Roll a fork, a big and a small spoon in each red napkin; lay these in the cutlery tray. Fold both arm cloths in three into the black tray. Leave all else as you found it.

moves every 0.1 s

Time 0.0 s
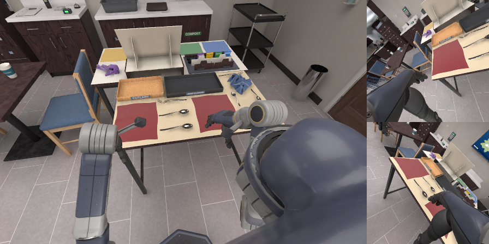C549 R536624344500600500443500582096t515488623i521606624m504606625r487607622l472604602e557633278 L444625329500600500557500418096t515512623i521394624m504394625r487393622l472396602e449626250 E466549

R500499498 L500499498
B501498499
B504492495
L500500500 B509484489
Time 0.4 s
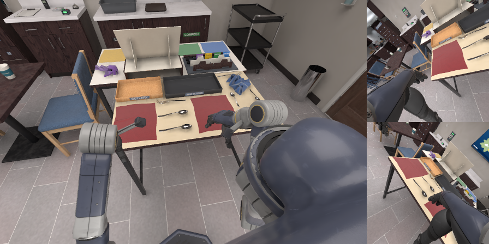C549 R536624344500600500443500582096t515488623i521606624m504606625r487607622l472604602e557633279 L444624329500600500557500418096t515512623i521394624m504394625r487393622l472396602e449626251 E466549

B514476484
B517468480
B520461476
B524455471
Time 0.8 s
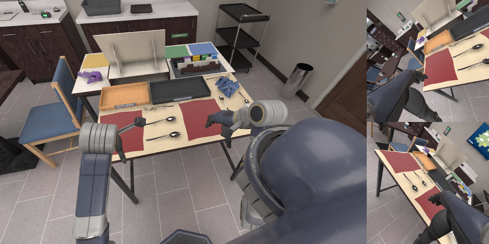C549 R536624344500600500443500582096t515488623i521606624m504606625r487607622l472604602e556633277 L444625329500600500557500418096t515512623i521394624m504394625r487393622l472396602e448626248 E466549

B526450468
B528445465
R501500500 B530442463
B531440461
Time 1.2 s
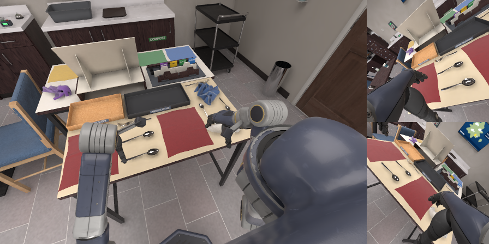C549 R536624344500600500443500582096t515488623i521606624m504606625r487607622l472604602e555633276 L444625329500600500557500418096t515512623i521394624m504394625r487393622l472396602e447626247 E466549

B531439461
B531438461
B531439462
B530442463
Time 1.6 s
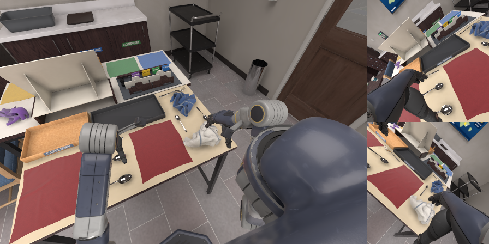C549 R536624344500600500443500582096t515488623i521606624m504606625r487607622l472604602e555633275 L444625329500600500557500418096t515512623i521394624m504394625r487393622l472396602e447626246 E466549

B528445465
B526449467
B524455471
B521461474
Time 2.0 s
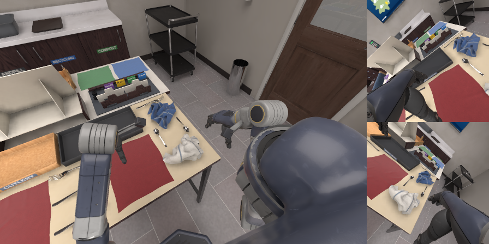C549 R535624343500600500443500582096t515488623i521606624m504606625r487607622l472604602e555633276 L443625328500600499557500418096t515512623i521394624m504394625r487393622l472396602e447626247 E466549

B517467479
B514474484
B510483489
B505491493
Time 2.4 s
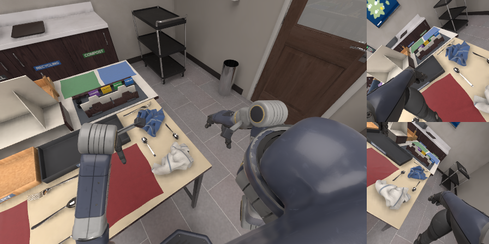C549 R535624343500600499443500582096t515488623i521606624m504606625r487607622l472604602e556633277 L443625328500600499557500418096t515512623i521394624m504394625r487393622l472396602e448626249 E466549

hold
hold
hold
hold
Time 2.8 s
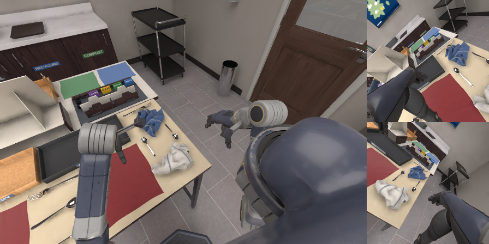C549 R536624344500600500443500582096t515488623i521606624m504606625r487607622l472604602e557633279 L444625329500600500557500418096t515512623i521394624m504394625r487393622l472396602e449626251 E466549

hold
hold
hold
hold
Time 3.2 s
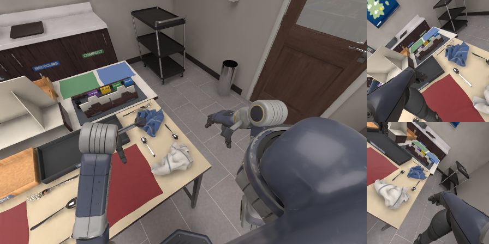C549 R536624344500600500443500582096t515488623i521606624m504606625r487607622l472604602e557633278 L444625329500600500557500418096t515512623i521394624m504394625r487393622l472396602e449626250 E466549

hold
hold
E507501
E529506
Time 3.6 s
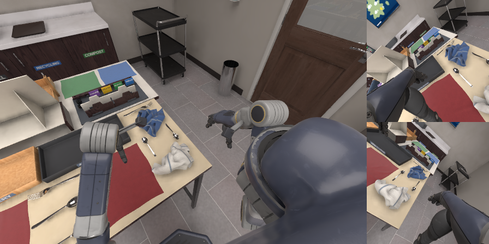C549 R537624344500600500444500583096t515488623i521606624m504606625r487607622l472604602e558633278 L445625330500600500556500417096t515512623i521394624m504394625r487393622l472396602e449626251 E466549

E562512
E592518
E607521
E602520
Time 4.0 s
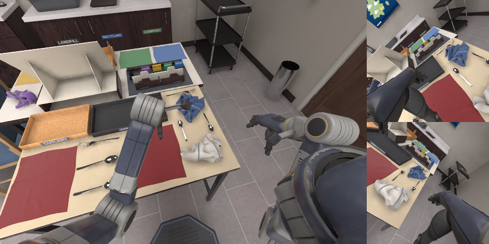C553 R575623324500600500478500598096t515488623i521606624m504606625r487607622l472604602e570632255 L484624345500600500521500402096t515512623i521394624m504394625r487393622l472396602e459625271 E488554

E577516
hold
hold
hold
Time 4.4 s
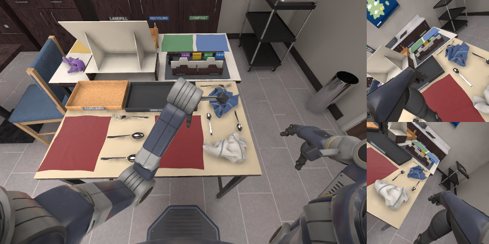C556 R592623308500600500499500600096t515488623i521606624m504606625r487607622l472604602e572632242 L507623347500600500501500400096t515512623i521394624m504394625r487393622l472396602e467624280 E500556

hold
hold
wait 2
L494501499t500499500i500501500m500501500r500501500l500501500
L488504499t500497501i500503501m500504500r500504500l500503502
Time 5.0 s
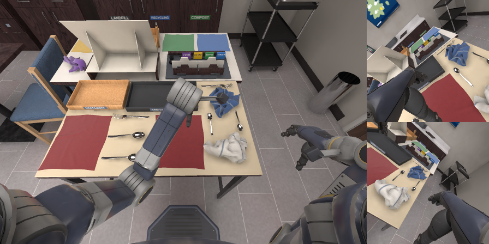C556 R592623308500600500499500600096t515488623i521606624m504606625r487607622l472604602e572632242 L506623347500600500501500400096t515511623i521395625m504394625r487394622l472397603e467624280 E500556

L478508499t500489503i500507502m500506500l500502501
L469512500t500495501i500505501m500503500r500503500
L464514500t500496501i500502501m500499500r500504500l500503502
L463515500t500490501i500505501m500502500r500506500l500503502
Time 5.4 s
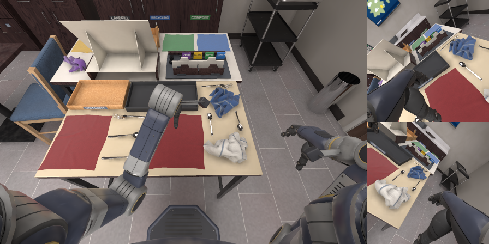C556 R592622308500600500499500600096t515488623i521606624m504606625r487607622l472604602e573632242 L493629348500600500500500400090t515504625i521400626m504398625r488400622l472401605e461628274 E500556

L462515500t500498499i500503499m500505500
L462515499i500502499r500505500l500504502
L462515500t500502499i500500499m500505500r500505500l500503501
L462516500t500497500i500504500m500505500r500505500l500505502
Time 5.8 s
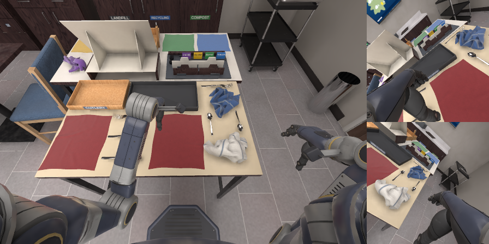C556 R592622308500600500499500600096t515488623i521606624m504606625r487607622l472604602e573632242 L477636348500600500500500400082t515501625i521404625m504404625r488406622l472406607e455631266 E500556

L462516500t500495500i500505500m500505500r500505500l500503501
L462515500i500504500m500505500r500505500l500505501
L462515500t500496500i500504500m500505500r500505500l500504501
L462515500500499500500t500496500i500505500m500505500r500505500l500506501
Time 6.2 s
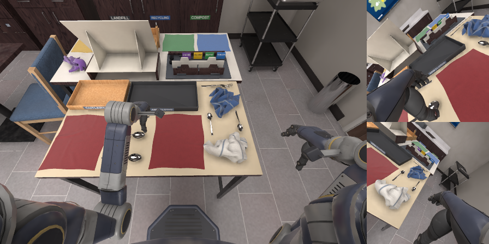C556 R592622308500600500499500600096t515488623i521606624m504606625r487607622l472604602e573632242 L461643348500600500501500400070t515495625i521411625m504411625r488413622l472412609e452633259 E500556

L462515500t500496500m500505500r500505500l500504500
L463515500t500493500i500508500m500505500r500505500l500505500
L463516500t500496500i500505500m500505500r500505500l500504500
L464516500t500493500i500505500m500505500r500505500l500505500
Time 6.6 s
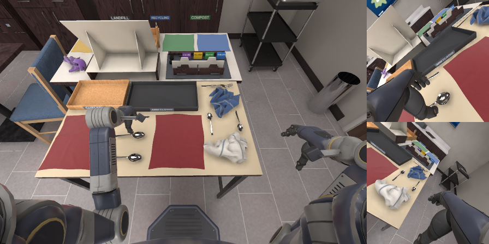C556 R592622308500600500499500600096t515488623i521606624m504606625r487607622l472604602e573632242 L444650349500600500501500400057t515489625i521418625m504417625r488419622l472419609e451633255 E500556

L468516500t500496500i500505500m500505500r500505500l500504500
L474518500t500493500i500505500m500505500r500505500l500504500
L482521499t500496500i500505500m500505500r500505500l500503500
L489522499t500496500i500505500m500505500r500505500l500505500
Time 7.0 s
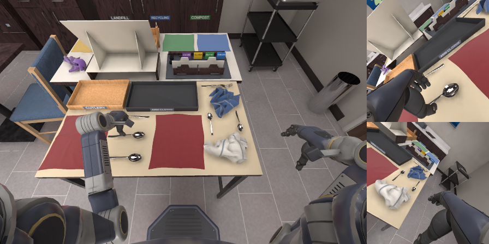C556 R592622308500600500499500600096t515488623i521606624m504606625r487607622l472604602e573632242 L435658349500600499501499400044t515483625i521424626m504424625r488425622l472424609e451634254 E500556

L494521500t500496500i500505500m500505500r500504500
L495519500t500496500i500505500m500505500r500503500l500503500
L497515500t500495500m500504500
L498510499t500492498i500504499
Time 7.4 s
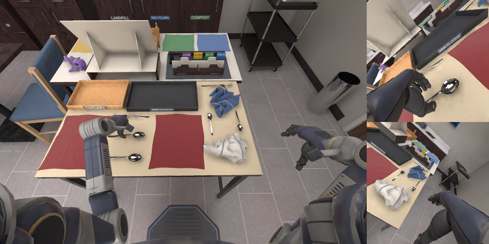C556 R592622308500600500499500600096t515488623i521606624m504606625r487607622l472604602e573632242 L433666349500600499501499400033t515477625i521430625m504429625r488429622l472427609e451634252 E500556

L499504499501500500500t500498500i500501500
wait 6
L500499499
hold
hold
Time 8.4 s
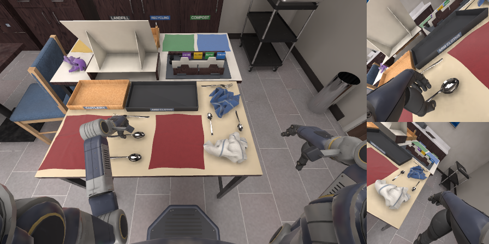C556 R592622308500600500499500600096t515488623i521606624m504606625r487607622l472604602e573632242 L433667349500600500501500400031t515477625i521430625m504430625r488429622l472427609e451634251 E500556

hold
L500501499
L500503499
L501504500
L501505500
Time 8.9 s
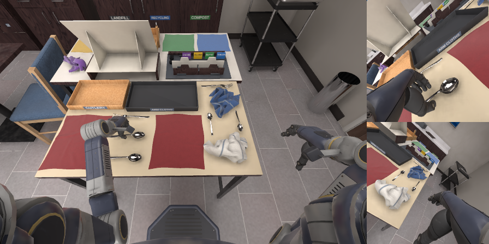C556 R592622308500600500499500600096t515488623i521606624m504606625r487607622l472604602e573632242 L433668349500600500501500400031t515477625i521430625m504430625r488429622l472427609e451634251 E500556

L500505499
L500506499
L499505499
L500505499
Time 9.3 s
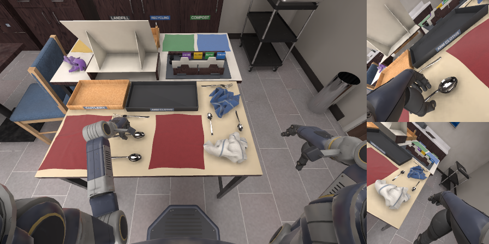C556 R592622308500600500499500600096t515488623i521606624m504606625r487607622l472604602e573632242 L433670350500600500501500400031t515476625i521430625m504430625r488429622l472427609e451634250 E500556

L500505499
L500505499
L499504499
L499503499
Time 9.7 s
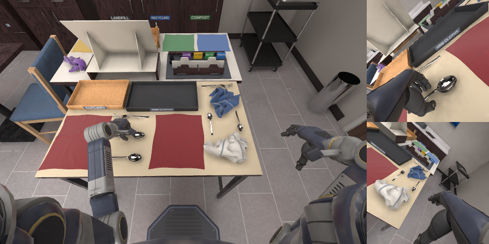C556 R592622308500600500499500600096t515488623i521606624m504606625r487607622l472604602e573632242 L433672350500600500501500400031t515476625i521430625m504430625r488429622l472427609e451634250 E500556

L500503499
L500503499
L500503499
L500502499
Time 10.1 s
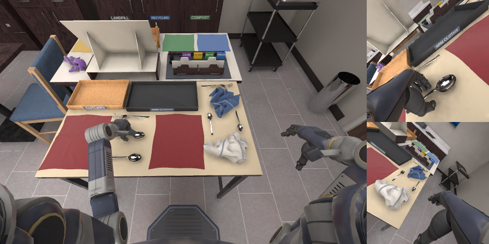C556 R592622308500600500499500600096t515488623i521606624m504606625r487607622l472604602e573632242 L433674350500600500501500400031t515476625i521430625m504430625r488429622l472427609e451634250 E500556

L500502499
L500502499
L500503499
L500500499
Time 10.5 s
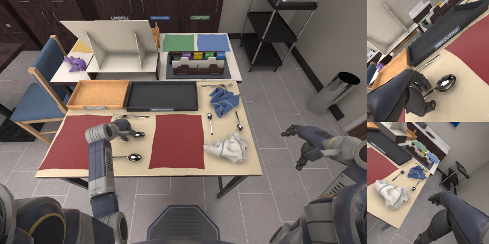C556 R592622308500600500499500600096t515488623i521606624m504606625r487607622l472604602e573632242 L433674350500600500501500400031t515477625i521430625m504430625r488429622l472427609e451634250 E500556

hold
hold
hold
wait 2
Lt500498500i500501500m500501500r500501500l500501500
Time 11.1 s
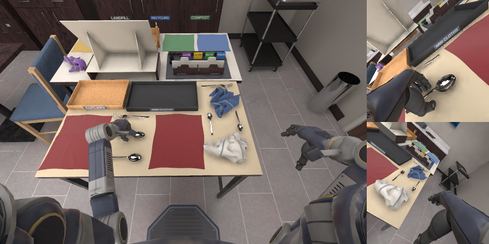C556 R592622308500600500499500600096t515488623i521606624m504606625r487607622l472604602e573632242 L433674350500600500501500400031t515476625i521431625m504430625r488429622l472427609e451634250 E500556

L499498499t500497500i500502500r500503500l500503500
L499497499t500492498i500504499m500502499r500507500l500506500
L499497499t501487497i500507498m500504499l500506500
L500498499t501484496i500509498m500505499
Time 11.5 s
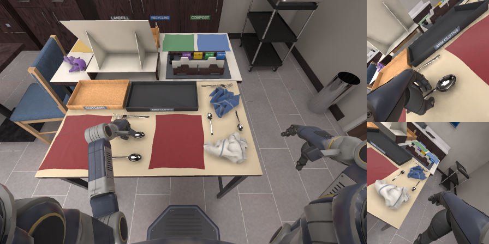C556 R592622308500600500499500600096t515488623i521606624m504606625r487607622l472604602e573631242 L433673349500600500501500400016t516466622i521437624m504433624r488436622l472434609e451634250 E500556

Lt500501501i500502501m500503501
L500499499i500496501m500499501
Lt500500501i500499500m500501500
Lt500502501i500500501m500501500r500504500l501503500
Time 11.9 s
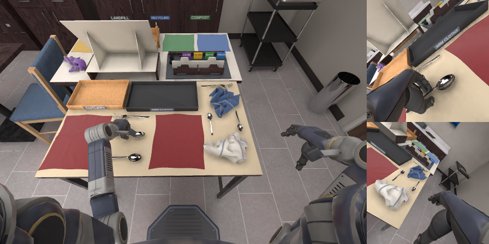C556 R592622308500600500499500600096t515488623i521606624m504606625r487607622l472604602e573632242 L433673349500600500501500400017t516467624i521436625m504435625r488436622l472434609e451634250 E500556

Lt500496499i500504500m500502500
Lt499500501i500503501m500504501l500503500
Lt499502500i500501500m499500500
Lt500495499i500503499m500501499
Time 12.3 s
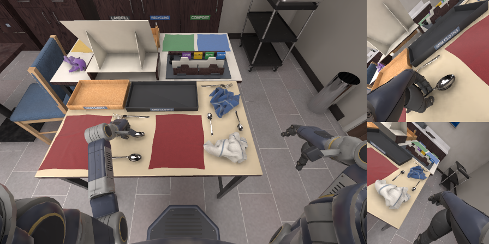C556 R592622308500600500499500600096t515488623i521606624m504606625r487607622l472604602e573632242 L433673349500600500501500400013t515466624i521439625m504437625r488440621l472438609e451634250 E500556

Lt500501501i500501500m500501500
Lt501495499i500504499m500503500
Lt501491497i500506498m500504499
Lt500498500i500502500m500503500r500503500l500504500
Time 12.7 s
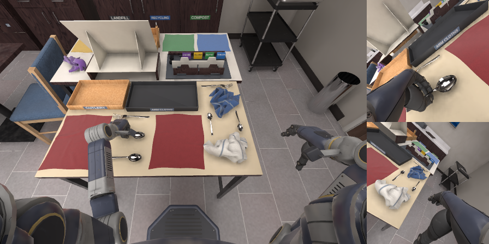C556 R592622308500600500499500600096t515488623i521606624m504606625r487607622l472604602e573632242 L433673349500600500501500400003t516460623i521443624m504440625r488440622l472438609e451634250 E500556

Lt499505501i500497501m500504500r500505500l500505500
Lt500502500i500498500m500499500
Lt501493498i500504499m500502499r500504500l501503500
Lt501485496i500508498m500503499
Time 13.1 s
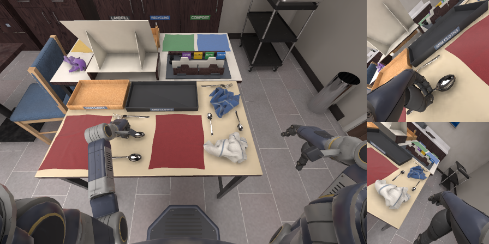C556 R592622308500600500499500600096t515488623i521606624m504606625r487607622l472604602e573632242 L433673349500600500501500400003t516461623i521443625m504442625r488446622l472444609e451634250 E500556

Lt501485495i500508498m500504499
Li499508497l500501500
Li499510496m500504498r500503499
Lt500493497i499508497m500504498r500504498l500501500
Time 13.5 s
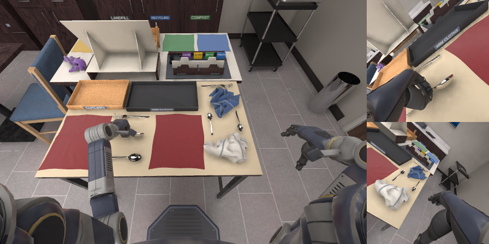C556 R592622308500600500499500600096t515488623i521606624m504606625r487607622l472604602e573632242 L433673349500600500501500400000t516456622i521446624m504444624r488447621l473445609e451634250 E500556

hold
Li500504499m500501500
L500499499t501492497r500499501
L500497499i500505498r500499501l500501500
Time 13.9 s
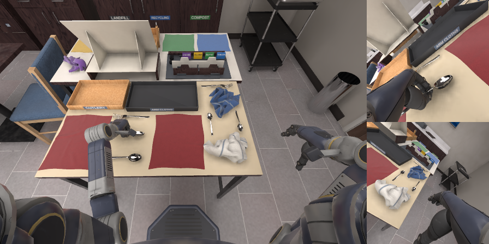C556 R592622308500600500499500600096t515488623i521606624m504606625r487607622l472604602e573632242 L433673349500600500501500400000t515454621i521446625m504446624r488449621l473445609e451634250 E500556

L500495499
L501491499t500510504i500501501m500500502r500500501l500502500
L501488499i500502501m500502502
L503486500i500504500m500503501
